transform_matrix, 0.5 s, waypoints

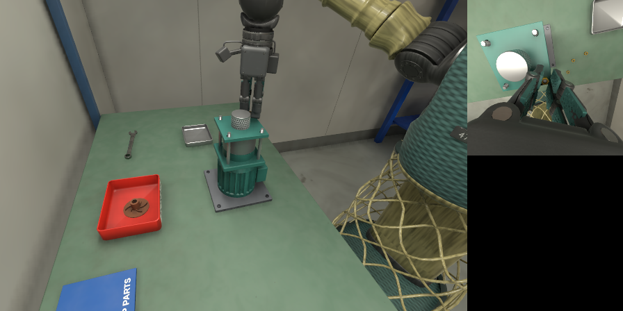R 599 -291 986, 0 0 -100, -59 -81 0, 16. Camera 869 151 1234, -37 -70 -61, -90 43 5
matrix: 0.807 -0.591 -0.001 0.599 -0.591 -0.807 0.000 -0.291 -0.001 0.000 -1.000 0.986; gripper: 0.016

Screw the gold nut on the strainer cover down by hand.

matrix: 0.933 -0.361 -0.001 0.599 -0.361 -0.933 0.000 -0.290 -0.001 0.000 -1.000 0.986
